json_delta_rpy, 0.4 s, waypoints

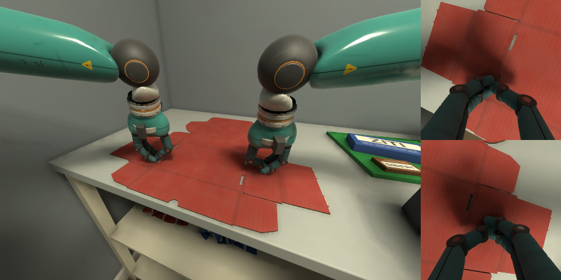R 480 -135 839, 27 -14 -95, -4 -99 14, 0, tips 0 0 141, 12 -3 143, -12 -5 142. L 527 154 841, 26 13 -96, -3 -99 -14, 0, tips 0 6 144, 12 -2 146, -12 -3 146. Base. Head 0 28. Camera 199 0 1064, 88 0 -47, 0 -100 0

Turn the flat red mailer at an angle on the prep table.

{"right": {"position": {"x": 13.3, "y": -17.2, "z": -0.4}, "rotation": {"roll": 0.1, "pitch": 0.0, "yaw": 3.8}, "thumb": {"thumb_x": 0.0, "thumb_y": -7.2, "thumb_z": 2.7}, "index": {"index_x": 0.0, "index_y": 7.5, "index_z": 3.9}, "middle": {"middle_x": 0.0, "middle_y": 8.9, "middle_z": 4.9}}, "left": {"position": {"x": -41.5, "y": -13.4, "z": -3.0}, "rotation": {"roll": 0.0, "pitch": 0.6, "yaw": 4.1}, "thumb": {"thumb_x": 0.0, "thumb_y": -1.3, "thumb_z": -0.6}, "index": {"index_x": 0.0, "index_y": 1.5, "index_z": -0.6}, "middle": {"middle_x": 0.0, "middle_y": 2.0, "middle_z": -0.2}}, "base": {"forward": 0.1, "left": 0.0, "turn_left": 0.0}}
